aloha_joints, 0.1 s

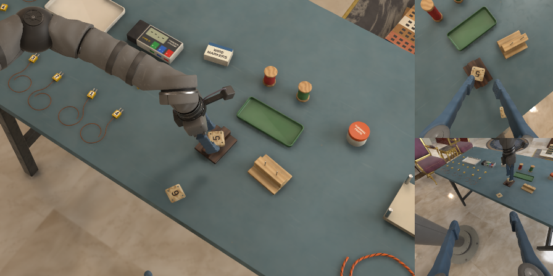R joints 11 51 14 140 -116 109 -57, 365 -210 267, 25 70 -67, 96 -29 6, 124. L joints 86 21 -98 69 -124 79 15, 705 109 88, 29 -5 -96, -24 -97 -2, 47. Camera 366 -640 1575, 20 44 -88, 92 -39 1
[1.497, 0.369, -1.710, 1.202, -2.162, 1.374, 0.260, 0.38, 0.183, 0.897, 0.245, 2.442, -2.018, 1.897, -0.996, 1.00]

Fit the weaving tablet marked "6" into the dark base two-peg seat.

[1.506, 0.443, -1.744, 1.589, -2.442, 1.397, 0.760, 0.38, 0.185, 0.898, 0.244, 2.442, -2.019, 1.898, -0.995, 1.00]
